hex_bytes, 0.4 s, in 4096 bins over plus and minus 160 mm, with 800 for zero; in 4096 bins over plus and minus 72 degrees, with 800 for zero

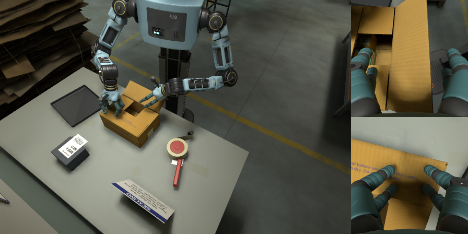R -301 778 630, -9 96 -28, -95 0 31, 44, tips 19 -30 131, 19 30 131, -19 31 131, -19 -30 131. L -104 750 721, -60 70 38, 52 -2 85, 112, tips 19 66 131, 19 -66 131, -19 -65 131, -19 66 131. Base. Camera 914, 3 79 61, 100 -4 0

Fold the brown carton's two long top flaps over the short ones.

8008008008008008009A08008008008008008008008008008007FC7F190462071B80780383D000800800800800800800800800800800800800800800800
